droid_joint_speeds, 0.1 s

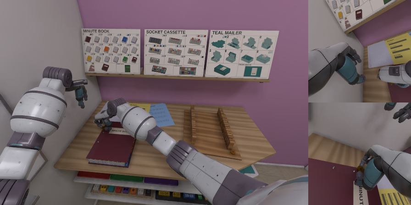R joints 55 12 -33 66 42 -61 -15, 869 -32 78, 6 4 -100, 79 61 7, 10, tips 25 36 133, 27 77 135, 9 56 78. L joints 67 8 -31 69 23 -78 15, 922 41 282, 6 -2 -100, -98 20 -6, 52, tips 21 -22 153, 30 -94 154, 6 -94 154. Torso joints 558. Base. Head -26 34. Camera 123 -39 737, 75 -36 -56, -44 -90 0

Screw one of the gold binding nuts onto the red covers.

[-0.01, -0.02, -0.01, -0.01, -0.02, 0.01, 0.01, 1.00, 0.000, 0.000, 0.000, 0.000, 0.000, 0.000, 0.000, 0.000, 0.000, 0.00, 0.00, 0.00, 0.00, 0.00, 0.00, 0.00, 0.56, 0.000, 0.000, 0.000, 0.000, 0.000, 0.000, 0.000, 0.000, 0.000, 0.000, 0.000, 0.000, 0.00, 0.00, 0.00]
